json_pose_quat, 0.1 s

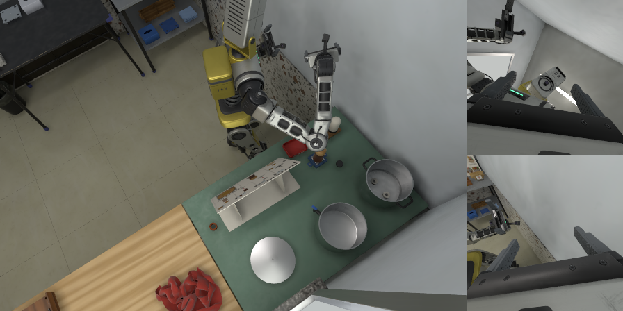R 373 -64 475, 25 82 -52, 96 -15 24, 110. L 220 150 366, 10 -47 88, -10 87 48, 110. Base. Camera -53 -914 1525, -2 40 -92, 98 -18 -10
{"right": {"position": [0.373, -0.064, 0.475], "rotation": [0.234, -0.623, -0.609, -0.432], "gripper": 0.110}, "left": {"position": [0.220, 0.150, 0.366], "rotation": [0.967, 0.243, 0.037, 0.063], "gripper": 0.110}, "base": [0.000, 0.000, 0.000]}

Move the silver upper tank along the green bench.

{"right": {"position": [0.371, -0.064, 0.476], "rotation": [0.233, -0.622, -0.609, -0.434]}, "left": {"position": [0.219, 0.149, 0.366], "rotation": [0.967, 0.243, 0.036, 0.063]}, "base": [0.011, 0.000, 0.021]}
